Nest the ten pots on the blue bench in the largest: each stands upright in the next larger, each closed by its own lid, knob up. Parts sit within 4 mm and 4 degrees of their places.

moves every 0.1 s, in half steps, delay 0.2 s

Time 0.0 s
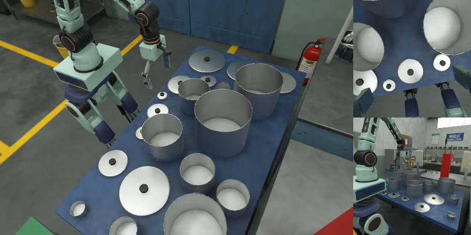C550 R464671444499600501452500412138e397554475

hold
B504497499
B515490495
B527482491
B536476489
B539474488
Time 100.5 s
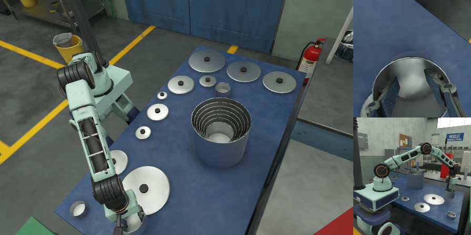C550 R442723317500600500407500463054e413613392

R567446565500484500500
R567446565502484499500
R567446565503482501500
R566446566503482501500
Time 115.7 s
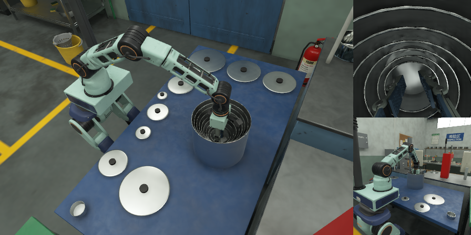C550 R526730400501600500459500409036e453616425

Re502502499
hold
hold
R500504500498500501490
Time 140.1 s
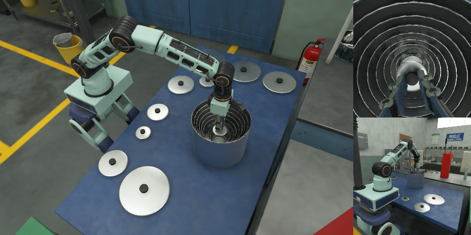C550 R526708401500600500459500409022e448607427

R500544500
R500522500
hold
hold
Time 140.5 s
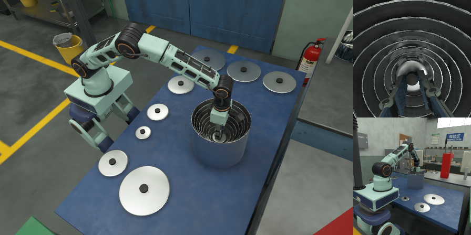C550 R526721401500600501459500409022e452613425

hold
hold
R499506498
R499512498
R499514498
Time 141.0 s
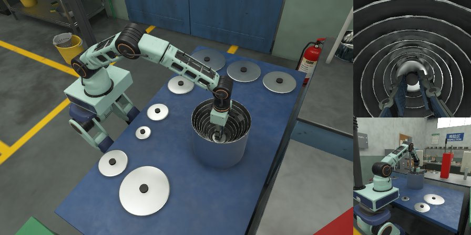C550 R526721401500600501459500409022e452613425

R501510497
hold
hold
R500506500498500501514
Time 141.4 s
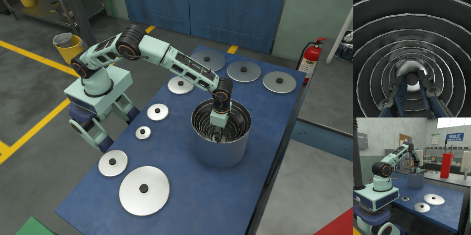C550 R526723400500600501459501409022e452614424

hold
hold
hold
hold
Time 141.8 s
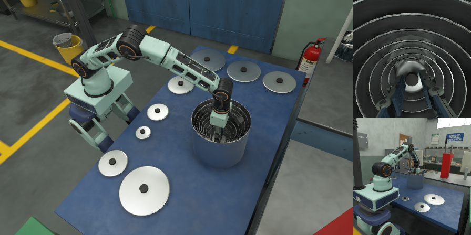C550 R526724400499600500459500409036e452614425

hold
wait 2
R500474500
R500446500
R500418500
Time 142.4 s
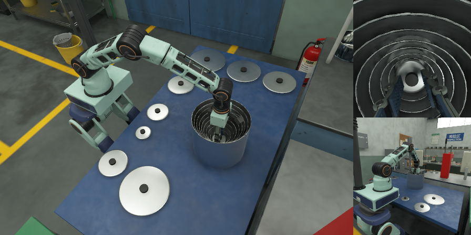C550 R526723400499600500459500409037e452614425

R500402500
R500392500
R498394501
R492398502
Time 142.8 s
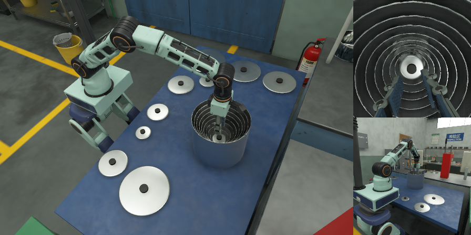C550 R526701400500600500459500409036e447606428

R481408507501502502508
R450436513502504503500e454452508
R420472521502506503500e434440510
R404494525502508503500e429436520
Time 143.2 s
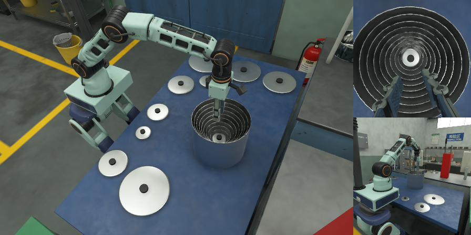C550 R523683401500600500458500409043e443600430

R399504528503508505500
R396514528503508505500
R398520527503508505500
R403534528503508505500
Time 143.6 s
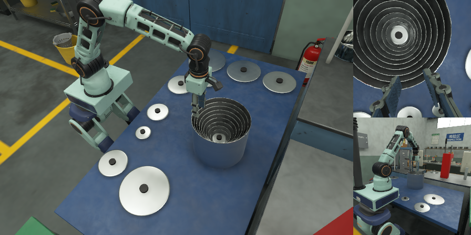C550 R499683408497600501452500412044e424583436

R410548524503506505500
R414558522503506505500
R416562523503506505500
R418564522503506505500
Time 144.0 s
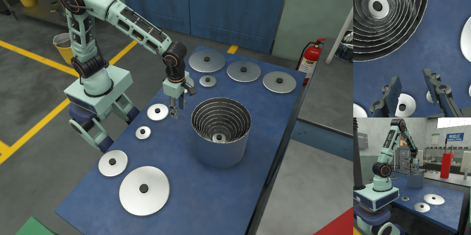C550 R481691413495600503448500415044e415578440

R418564522503508505500
R416566523502508503500
R418564522502506503500
R418564522502506503500
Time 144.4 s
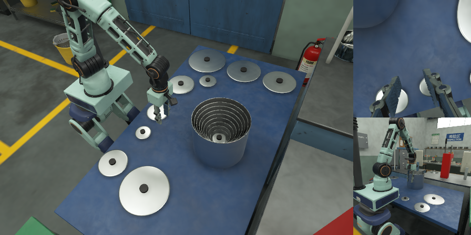C550 R460707418492600505443500418044e410576443

R418564522502506503500
R421560523502506503500
R428554519502506503500
R443544514502504503500
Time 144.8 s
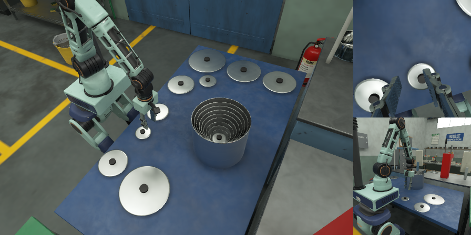C550 R445719423490599507440500420044e410576441

R462528510501502502500
R482514506
R494504501
hold
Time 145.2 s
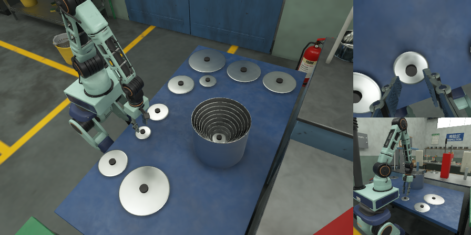C550 R433728426489599509437500422044e411578437

hold
R501516502
R502534503
R502540503
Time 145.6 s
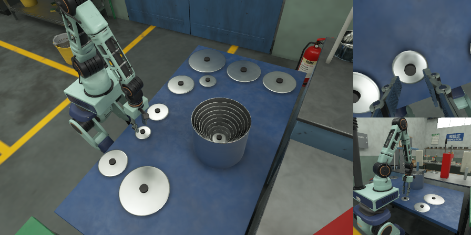C550 R433729426489599509437500422044e412578437

R503534501
R500526500500500500500
R500520500
hold
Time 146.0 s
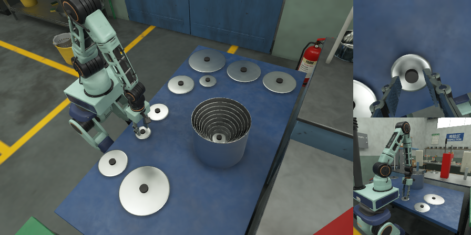C550 R434736426489599509437500422044e419583431

R500502500
hold
R500500500500500500471
hold
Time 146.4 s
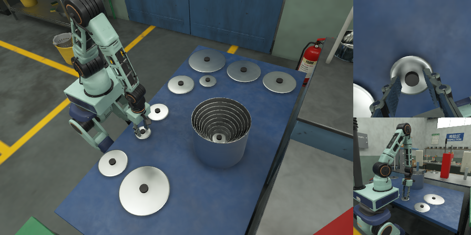C550 R434738426489599509437500422044e421584431

hold
hold
hold
hold
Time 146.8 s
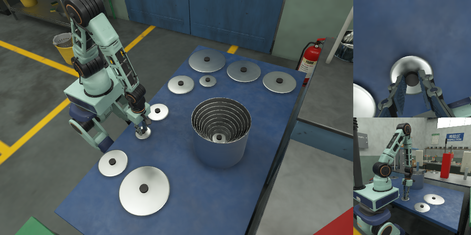C550 R434738426489599509437500422025e421584431

hold
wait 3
R500484500
R500470500
R500468500
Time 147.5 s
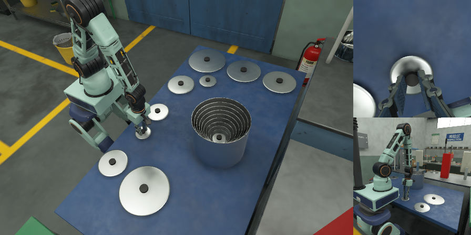C550 R434737426489599509437500422024e419583431

R500476500
R500486500
hold
hold
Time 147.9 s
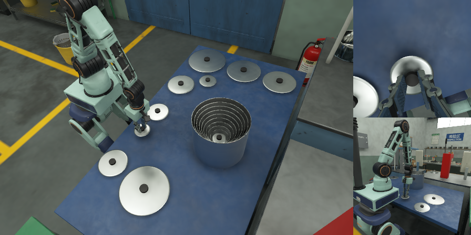C550 R434732426489599509437500422024e415580435

hold
R519482496
R540460489500498500500
R560440484500494500500
